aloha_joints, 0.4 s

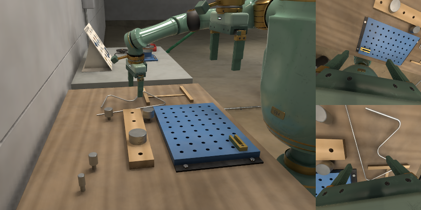R joints 83 58 -90 81 107 -96 44, 513 -431 74, 2 -12 -99, 17 -98 12, 100. L joints 122 13 -97 109 -96 98 -118, 350 -3 281, 0 0 -100, 0 -100 0, 110. Torso joints 375. Base. Camera 701 615 436, -24 -89 -38, -96 26 0
[2.126, 0.229, -1.692, 1.894, -1.667, 1.712, -2.058, 1.00, 1.445, 1.011, -1.576, 1.408, 1.873, -1.672, 0.762, 0.91, 0.375, 0.000, 0.000, 0.000]

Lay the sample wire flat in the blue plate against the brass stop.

[2.125, 0.229, -1.693, 1.893, -1.667, 1.712, -2.059, 1.00, 1.447, 0.994, -1.574, 1.354, 1.870, -1.673, 0.771, 0.91, 0.375, 0.000, 0.000, 0.000]
